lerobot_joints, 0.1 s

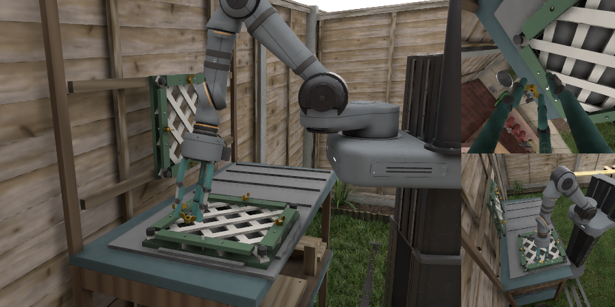R joints -36 47 34 134 70 17 99, 503 105 114, 17 22 -96, -10 -97 -23, 49. Torso joints 865. Base. Camera 298 1010 476, 11 -97 -22, -99 -11 -1
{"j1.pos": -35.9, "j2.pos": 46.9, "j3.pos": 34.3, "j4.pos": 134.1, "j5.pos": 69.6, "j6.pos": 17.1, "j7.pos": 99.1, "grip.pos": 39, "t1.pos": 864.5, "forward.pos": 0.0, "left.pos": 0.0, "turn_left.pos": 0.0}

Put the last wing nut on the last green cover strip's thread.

{"j1.pos": -21.4, "j2.pos": 30.9, "j3.pos": 35.2, "j4.pos": 134.0, "j5.pos": 53.5, "j6.pos": 24.8, "j7.pos": 109.5, "grip.pos": 35, "t1.pos": 864.5, "forward.pos": 0.0, "left.pos": 0.2, "turn_left.pos": 0.0}
